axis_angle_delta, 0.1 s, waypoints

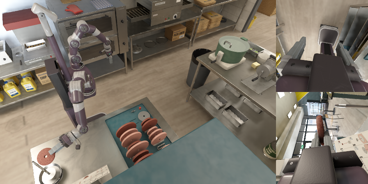R -284 -668 398, -95 -29 -9, 2 25 -97, 16. L 396 186 288, 0 0 -100, 0 -100 0, 94. Base. Camera 6 -1264 1398, 30 59 -75, 89 -46 0

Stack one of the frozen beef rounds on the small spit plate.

right position: -5.0 1.8 -0.1; rotation: -0.84 0.17 -0.51 8.0; gripper: 0.0
left position: 0.0 0.0 0.0
base: -0.1 0.0 0.0
